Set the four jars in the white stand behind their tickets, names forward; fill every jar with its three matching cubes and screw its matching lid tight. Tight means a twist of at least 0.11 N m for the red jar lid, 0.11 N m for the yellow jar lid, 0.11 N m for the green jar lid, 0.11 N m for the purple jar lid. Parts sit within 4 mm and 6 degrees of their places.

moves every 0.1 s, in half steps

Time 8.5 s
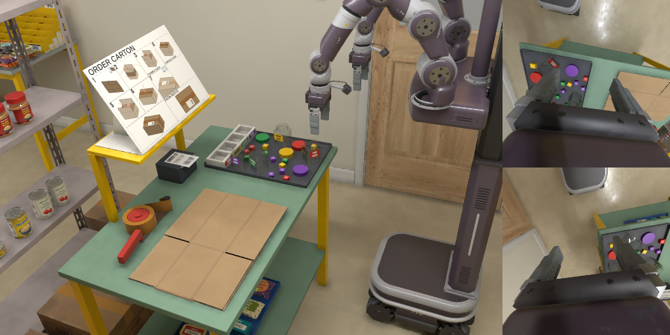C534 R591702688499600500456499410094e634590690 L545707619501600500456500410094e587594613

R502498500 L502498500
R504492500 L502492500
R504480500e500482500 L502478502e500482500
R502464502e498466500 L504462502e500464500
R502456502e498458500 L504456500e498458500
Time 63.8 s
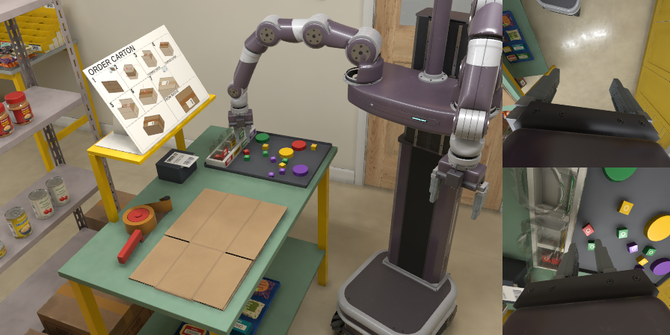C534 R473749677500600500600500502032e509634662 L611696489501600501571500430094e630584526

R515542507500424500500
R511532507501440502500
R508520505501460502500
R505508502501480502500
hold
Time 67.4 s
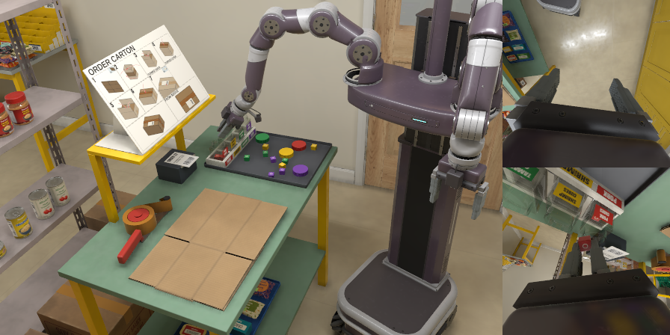C534 R451734670441579516509526404020e512625653 L611696488501600501571500430094e630584526

R479498489454558513500
R484500491463548509500
R491504493473534508500
R497514497487518505500
R500522500496504501500
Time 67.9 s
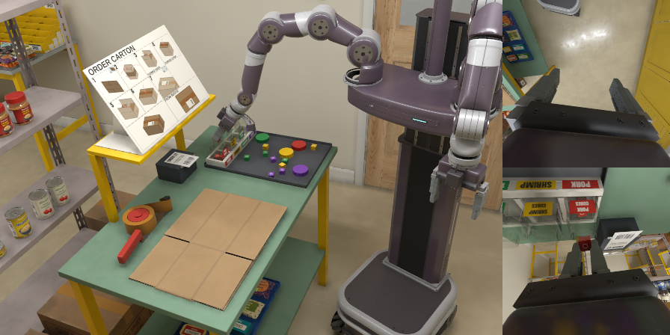C534 R447737668440579515475500403020e510629651 L611696489501600501571500430094e630584526

R504516499
hold
R504498500500500500500
hold
hold
R502496499
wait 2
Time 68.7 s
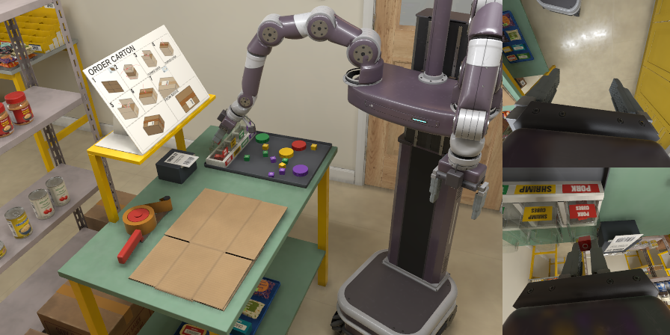C534 R448739668440579515476500403020e510631652 L611696489501600501571500430094e630584526

R500498500
R498498501500500500510
R501498502500500500509
hold
hold
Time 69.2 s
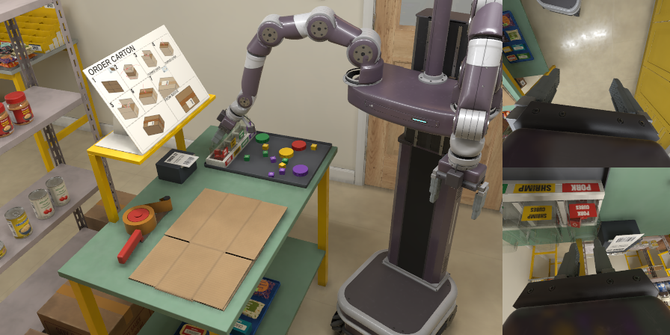C534 R447739668441579515476500403029e510631652 L611696489501600501571500430094e630584526

R504494499500500500503
R515484499
R530478502500500496500
R545486513501500487500
R558502525501500478500
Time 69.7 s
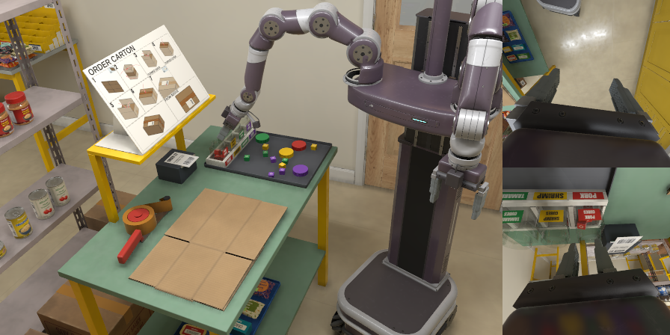C534 R453736669444582515476502403032e511626652 L611696488501600501571500430094e630584526

R573522535496506472500
R583538540490512467500
R588544542487514464500
R588546542487516464500
R588546542488518466500
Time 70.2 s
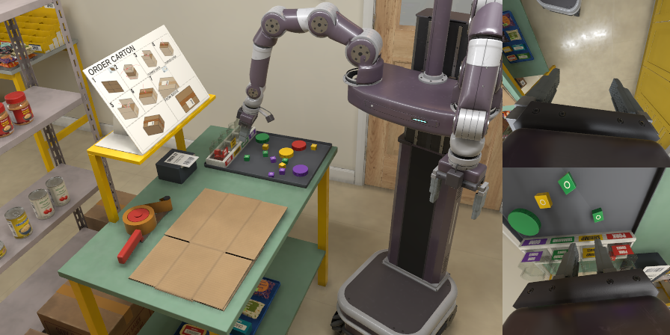C534 R474746679472595511467501406032e514627662 L611696489501600501571500430094e630584526

R587544540486518467500
R580538537484514469500
R567532531487512475500
R551524522491508482500
R535514513495502487500
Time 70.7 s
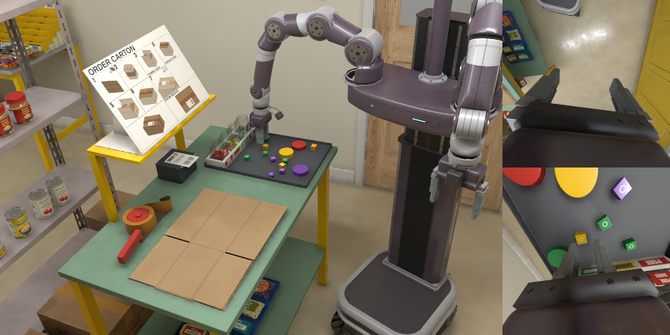C534 R494757688498600500456500410032e517635673 L611696489501600501571500430094e630584526

R517504506
hold
hold
R502498499500500500500
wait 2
R504514500
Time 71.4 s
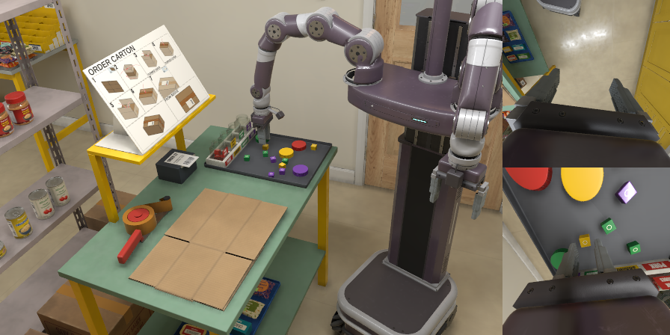C534 R495757688500600500456500410032e517636674 L611696489501600501571500430094e630584526

R505532502500502500500
R505534502
R503524501
R502512499
hold
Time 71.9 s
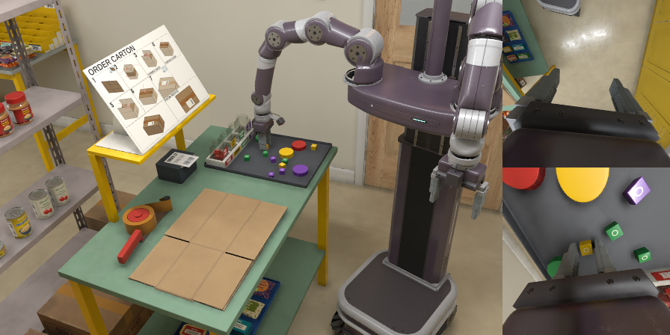C534 R495765689500600500455500410032e517643674 L611696489501600501571500430094e630584526

hold
R502498499500500500468
hold
hold
hold
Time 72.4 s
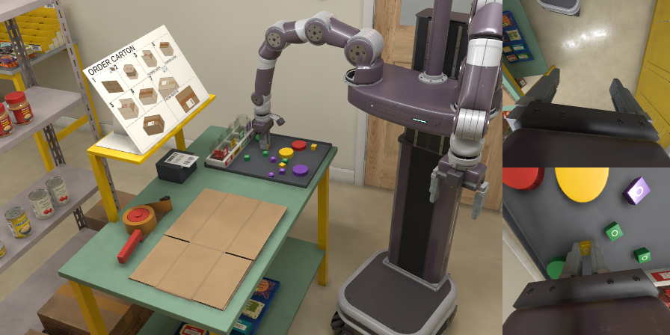C534 R495765689500600500455500410020e517643674 L611696489501600501571500430094e630584526

R503494501
R502478499
R497458499
R482440496
R462430495
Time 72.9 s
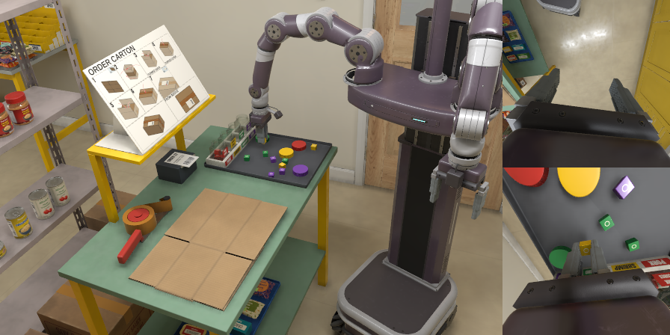C534 R493757688500600500455500410020e517636673 L611696489501600501571500430094e630584526

R447428494
R435430492500498500500
R424438492
R417450490
R415464489
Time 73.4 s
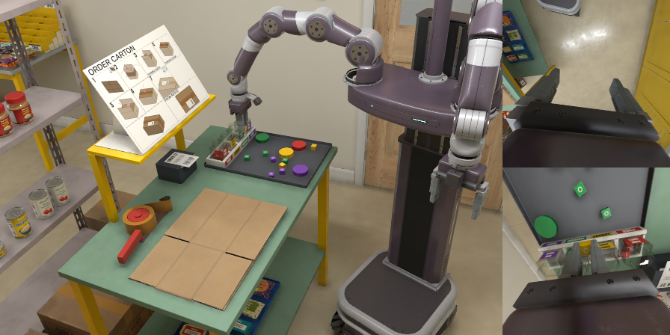C534 R472739686500600500456500410020e513629666 L611696489501600501571500430094e630584526

R415478489
R428492490501498502500
R449504493
R471516496
R489522500
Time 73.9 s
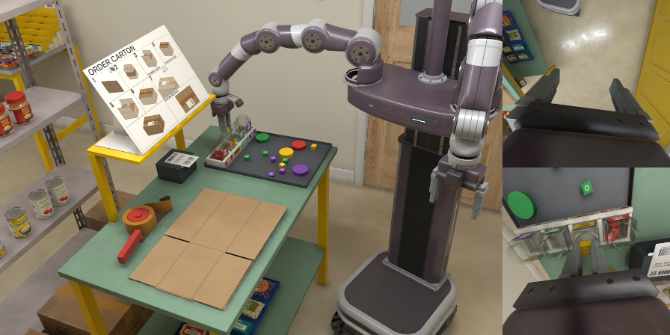C534 R456739684500600500457500410020e508640662 L611696489501600501571500430094e630584526

R500514500
hold
hold
hold
hold
R503498501500500500510
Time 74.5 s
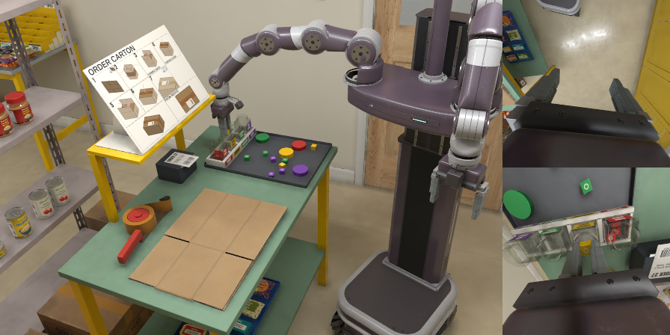C534 R456741684500600500457500410020e508642662 L611696489501600501571500430094e630584526

R503498501500500500509
hold
hold
R508490499500500500503
R515478499500498500500
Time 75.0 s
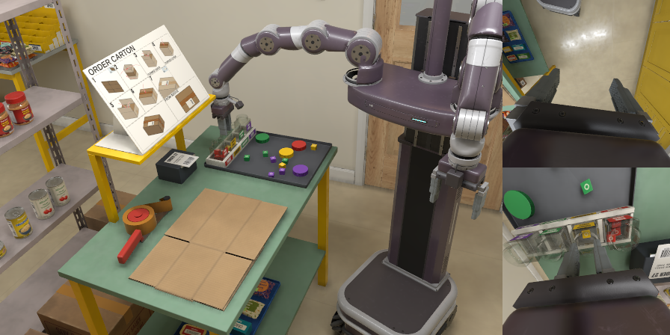C534 R457740684500600501457500410032e508642662 L611696489501600501571500430094e630584526

R530478500498494501500
R553488500498490501500
R576498498500486500500
R593506498499484498500
R603514496499484498500
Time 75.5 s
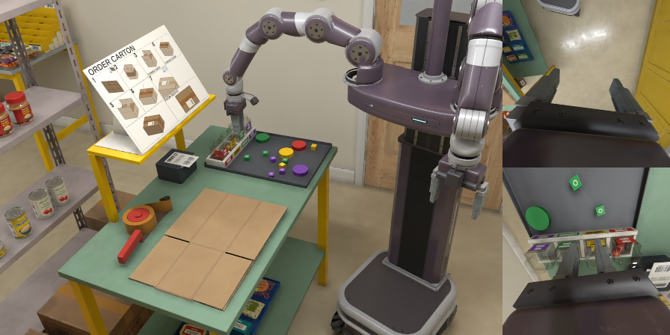C534 R472739683500600500467500406032e512628665 L611696489501600501571500430094e630584526

R606520497500484500500
R604522498500484500500
R602522499499486498500
R601522497499492498500
R603524496
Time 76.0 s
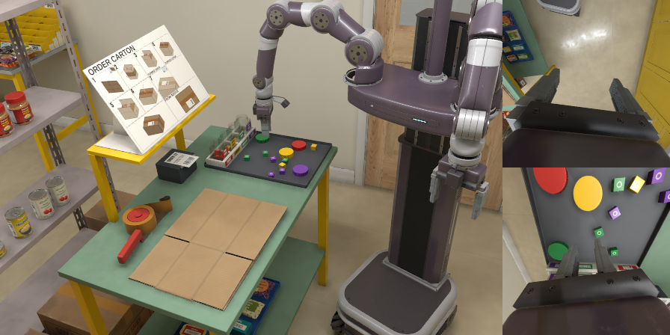C534 R500746683499600500479500402032e520623671 L611696489501600501571500430094e630584526

R603524496499504498500
R603524496499510498500
R601522497500516500500
R601522497500522500500
R597522496500524500500
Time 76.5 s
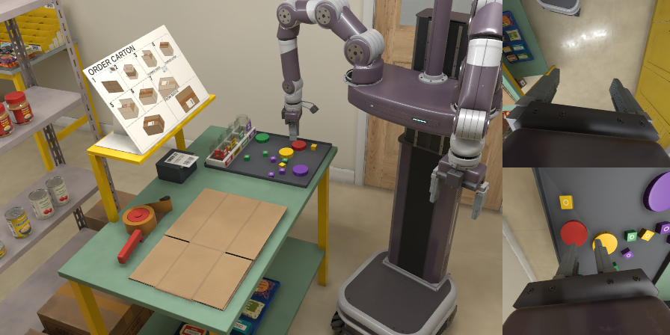C534 R526752682500600500470500405032e529626681 L611696489501600501571500430094e630584526

R586520496500522500500
R570516498501518497500
R549512499501512497500
R528506500500506500500
R512502498500502500500
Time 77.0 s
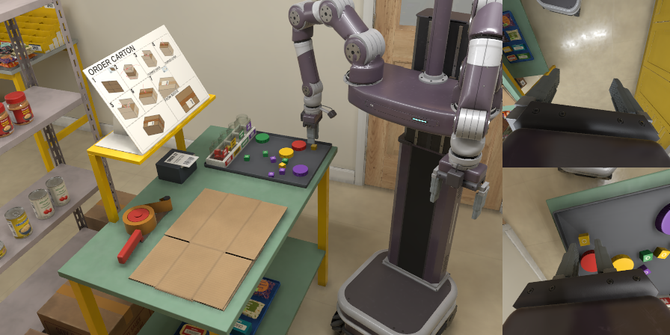C534 R545757681499600500455499411032e539631689 L611696489500600501571500430094e630584526

hold
R500498500
hold
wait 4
R500500500
hold
